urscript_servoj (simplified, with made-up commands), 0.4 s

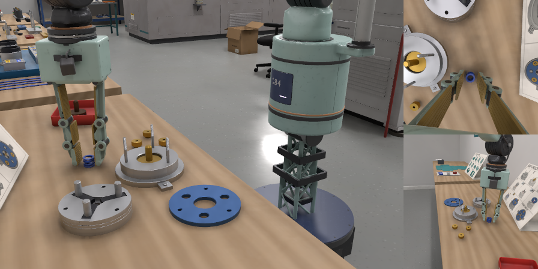R joints -20 59 72 0 49 -39, 933 337 881, 0 0 -100, 86 -51 0, 36. Torso joints 163. Camera 1084 1135 1231, -44 -82 -37, -88 48 -1
servoj([-0.3567, 1.0213, 1.2585, 0.0007, 0.8623, -0.6801])
rq_move(203)
set_torso([0.163])

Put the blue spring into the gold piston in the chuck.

rq_move(226)
